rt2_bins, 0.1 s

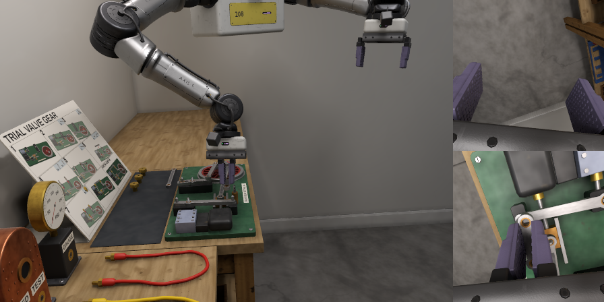R 424 -392 95, 26 -24 -94, -67 -74 0, 11. L 573 6 344, 2 -15 -99, -94 -35 3, 94. Base. Camera 1132 -890 450, -78 55 -31, 59 80 -6

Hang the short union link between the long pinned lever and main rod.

0 129 130 127 128 128 127 255 128 128 128 128 128 128 0 128 128 128
